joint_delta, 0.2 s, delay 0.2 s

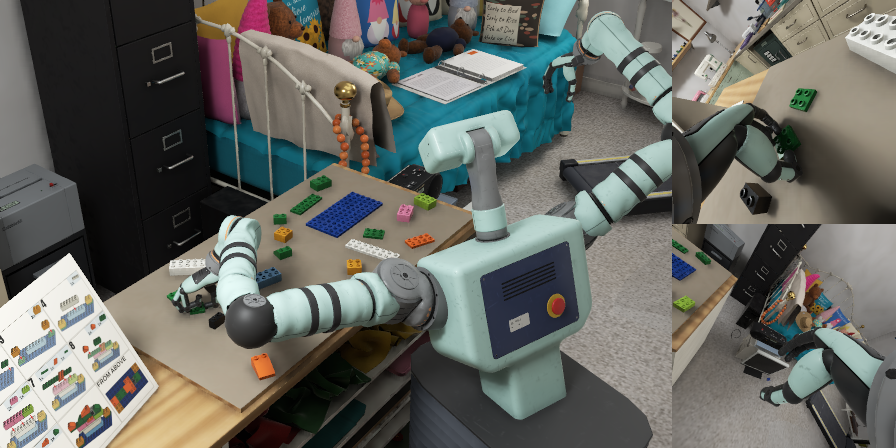R joints 70 142 -19 94 164 -101 38, 391 -429 299, 0 0 -100, 100 0 0, 50, tips 13 8 104, 20 70 105, 5 71 105. L joints 137 120 -114 124 104 -118 142, 444 505 8, 0 0 -100, -26 -96 0, 15, tips 14 -22 89, 14 -62 90, 5 -37 57. Torso joints 86. Base. Camera -897 1015 1092, 72 -46 -53, -54 -84 -1

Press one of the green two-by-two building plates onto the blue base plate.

R500500501499501499500499t500500500i500500500m500501500 L500499505500508494502485t502488496i502515495m500500496 B500500500
